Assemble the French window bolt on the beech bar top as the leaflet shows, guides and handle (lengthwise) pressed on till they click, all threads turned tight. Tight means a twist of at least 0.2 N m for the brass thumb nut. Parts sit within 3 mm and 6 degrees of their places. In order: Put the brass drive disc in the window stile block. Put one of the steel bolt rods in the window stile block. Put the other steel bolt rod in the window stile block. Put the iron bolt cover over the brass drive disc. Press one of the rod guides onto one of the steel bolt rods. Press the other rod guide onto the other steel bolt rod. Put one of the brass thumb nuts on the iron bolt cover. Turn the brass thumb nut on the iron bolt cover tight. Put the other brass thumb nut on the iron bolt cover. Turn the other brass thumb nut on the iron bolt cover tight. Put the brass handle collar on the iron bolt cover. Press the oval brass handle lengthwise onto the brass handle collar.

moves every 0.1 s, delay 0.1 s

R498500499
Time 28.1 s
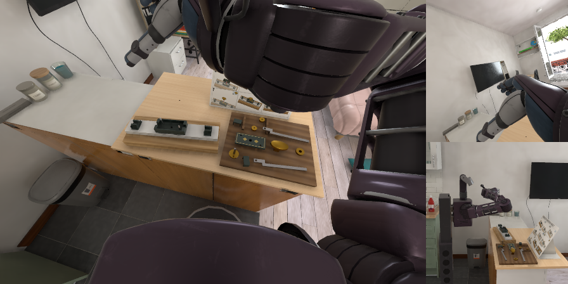C559 R475517306409537517502463593080t513490603i518589604m503590605r489590602l476588586e575529301 E505559

R498498499
R498492499e500492500
R499484500e501484500
R499477500e501477500
R499473499e500473500
R498469499e500471499
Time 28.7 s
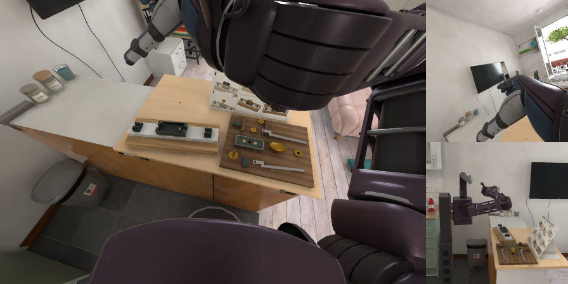C559 R475517306409537517502463593080t513490603i518589604m503590605r489590602l476588586e575527301 E505559

R498472499e500473499
R498476499e500476500
R498477499e500477500
R499478500e500478500
R498477499e500478500
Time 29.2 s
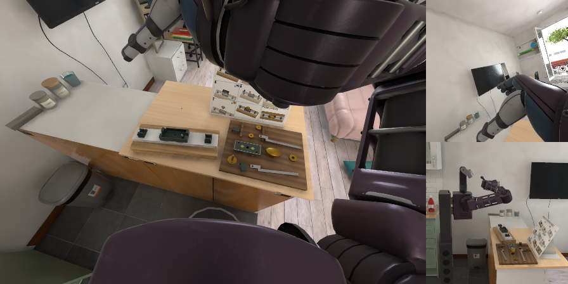C559 R475516306409537517502463593080t513490603i518589604m503590605r489590602l476588586e575526301 E505559

R498480499e500480500
R498481499e500481500
R499483500e500483501
R499487500e500485502
hold
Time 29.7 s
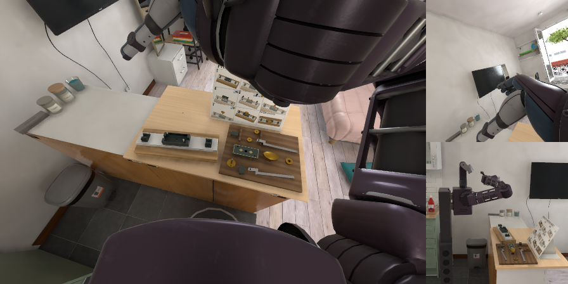C559 R475516306409537517502463593080t513490603i518589604m503590605r489590602l476588586e575527301 E505559

hold
hold
hold
R498499499
hold
R498501499499500500500
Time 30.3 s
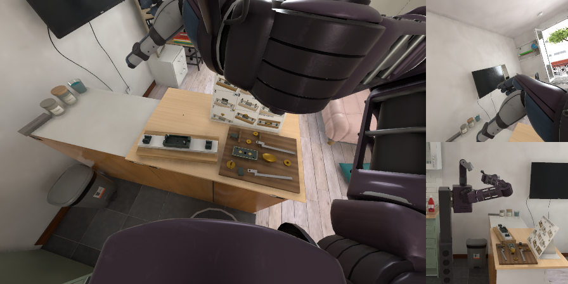C559 R475518306409537517502463593080t513490603i518589604m503590605r489590602l476588586e574529302 E505559

R497506499494498501500
R496514498485495504500e504509499
R495522496475493507500e507514499
R495529493464491510500e510519498
R495534489454490513500e511526498
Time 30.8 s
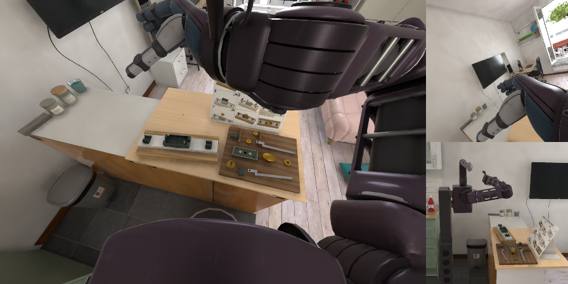C559 R474525304405531498496493600080t513490603i518589604m503590605r489590602l476588586e577534301 E505559

R495537485442490516500e514532497
R497535482432491519500
R499531481421493522500e517538490
R502525483411496524500e521536485
R506518489402499525500e522537481
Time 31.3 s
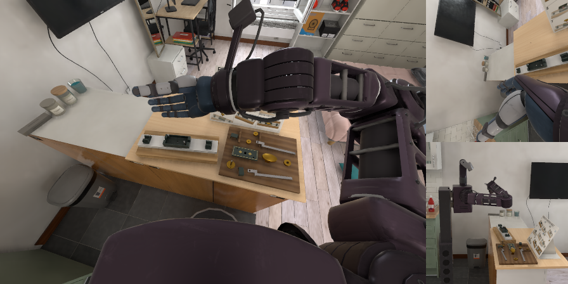C559 R473540295405476479469585543080t513490603i518589604m503590605r489590602l476588586e584552298 E505559

R510513499394501525500e519544479
R514512513389503526500e520545474
R518517527386506528500
R523528538384508529500
R528542545386511531500
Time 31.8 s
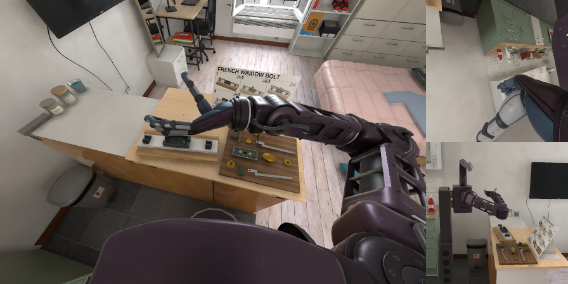C559 R482548306426471560436506424080t513490603i518589604m503590605r489590602l476588586e593571285 E505559

R533558547389515534500e516532462
R538574542395520534500e515525462
R542586532402524534500e514521461
R544594519411529532500e513516463
R544594504422532527500e511511467
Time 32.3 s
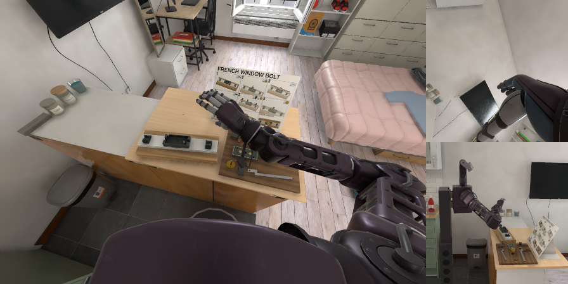C559 R501586324440556557462417541080t513490603i518589604m503590605r489590602l476588586e600584267 E505559

R543590491432533522500e510507470
R539581481442532517500e508504474
R535569476452530512500e507502478
R528554475463525507500e505501484
R521539478474519504500e504500488
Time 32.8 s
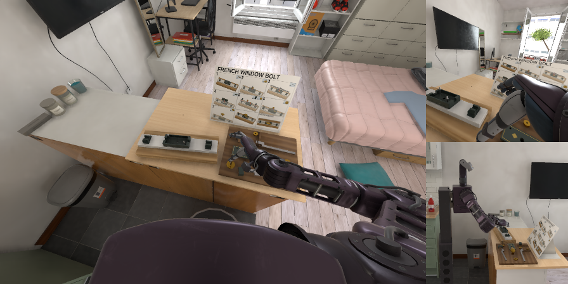C559 R520624315440577522518486597080t513490603i518589604m503590605r489590602l476588586e604586255 E505559

R513523485484512502500e503499493
R506510493e502499497
Re501500499
hold
R498500500
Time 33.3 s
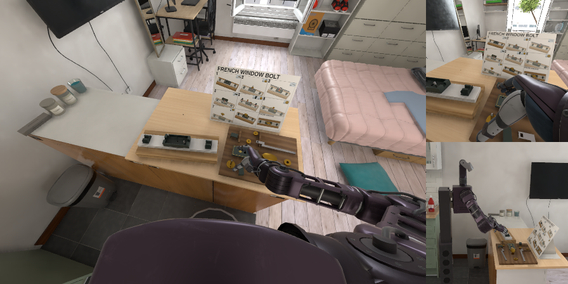C559 R524630311441578518528500596080t513490603i518589604m503590605r489590602l476588586e604586253 E505559

R498500500
hold
Ri499500500m500489500r500496501
Ri497500500m500467492r500476499l501487505
Ri496500500m501453473r501450481l504461502
Ri496500500m502462461r502451459l506447481
